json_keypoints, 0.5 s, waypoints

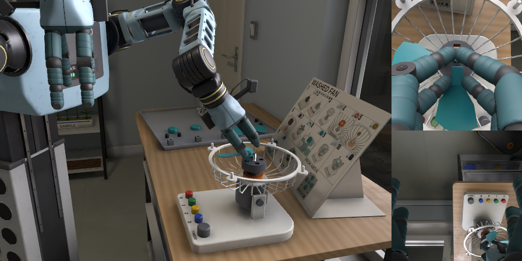R 342 -292 370, 0 0 -100, -57 82 0, 112, tips 19 -66 131, 19 66 131, -19 66 131, -19 -66 131. L 545 9 191, 47 32 -82, 57 -82 1, 0, tips 18 5 130, 19 -8 131, -19 -13 131, -19 13 131. Base. Camera 673 -687 483, -32 88 -34, 94 34 1
{"right": {"points": [342.8, -292.2, 490.3, 380.1, -345.8, 370.0, 304.9, -237.7, 370.6], "thumb": [18.6, -65.9, 131.1], "index": [18.6, 65.7, 131.2], "middle": [-18.6, 65.7, 131.2], "ring": [-18.6, -65.7, 131.2]}, "left": {"points": [488.7, -28.7, 289.5, 551.0, 1.1, 190.9, 539.7, 17.6, 190.8], "thumb": [18.5, 5.3, 130.3], "index": [18.6, -7.8, 130.7], "middle": [-18.6, -13.0, 131.3], "ring": [-18.6, 13.5, 130.8]}, "base": [0.0, 0.0, 0.000]}

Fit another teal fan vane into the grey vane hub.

{"right": {"points": [342.8, -292.0, 490.3, 380.1, -345.9, 370.1, 304.9, -237.7, 370.5]}, "left": {"points": [489.0, -28.5, 284.8, 551.1, 1.4, 186.1, 539.8, 17.8, 186.0], "thumb": [18.5, 4.1, 129.7], "index": [18.6, -4.9, 128.9], "middle": [-18.6, -6.6, 129.2], "ring": [-18.6, 7.7, 128.9]}}
